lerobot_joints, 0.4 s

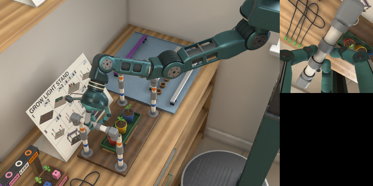R joints -45 72 42 32 -80 137, 496 508 292, 0 10 -99, 3 -99 -10, 23, tips 0 -27 153, 14 8 150, -14 8 150. Torso joints 700. Base. Camera -54 1199 1327, 32 -62 -71, -89 -46 0
{"j1.pos": -44.7, "j2.pos": 71.6, "j3.pos": 42.4, "j4.pos": 32.2, "j5.pos": -80.3, "j6.pos": 137.2, "grip.pos": 16, "thumb_x.pos": 0.0, "thumb_y.pos": -27.5, "thumb_z.pos": 153.2, "index_x.pos": 14.0, "index_y.pos": 8.1, "index_z.pos": 150.0, "middle_x.pos": -13.8, "middle_y.pos": 8.0, "middle_z.pos": 150.2, "t1.pos": 700.2, "forward.pos": 0.0, "left.pos": 0.0, "turn_left.pos": 0.0}

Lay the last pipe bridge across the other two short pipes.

{"j1.pos": -41.7, "j2.pos": 62.9, "j3.pos": 59.0, "j4.pos": 36.2, "j5.pos": -85.7, "j6.pos": 139.0, "grip.pos": 5, "thumb_x.pos": 0.0, "thumb_y.pos": -12.8, "thumb_z.pos": 147.8, "index_x.pos": 8.9, "index_y.pos": 1.1, "index_z.pos": 146.5, "middle_x.pos": -7.8, "middle_y.pos": 1.0, "middle_z.pos": 147.2, "t1.pos": 700.3, "forward.pos": -0.1, "left.pos": 0.0, "turn_left.pos": 0.0}
